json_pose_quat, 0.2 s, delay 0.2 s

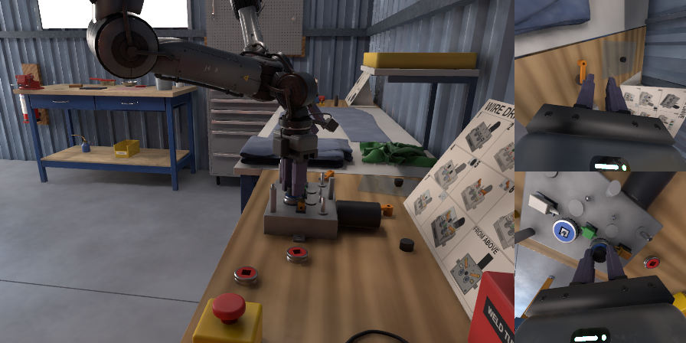R 253 -35 81, 0 0 -100, 67 -74 0, 25. L 306 273 158, 62 0 -79, 73 -35 58, 24. Base. Camera 291 -775 359, -15 94 -31, 99 16 0
{"right": {"position": [0.253, -0.035, 0.081], "rotation": [0.000, 0.934, 0.357, 0.001], "gripper": 0.025}, "left": {"position": [0.306, 0.273, 0.158], "rotation": [0.188, 0.777, 0.538, 0.268], "gripper": 0.024}, "base": [0.000, 0.000, 0.000]}

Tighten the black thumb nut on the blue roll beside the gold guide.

{"right": {"position": [0.252, -0.035, 0.082], "rotation": [-0.004, 0.932, 0.361, 0.001], "gripper": 0.040}, "left": {"position": [0.305, 0.273, 0.157]}}
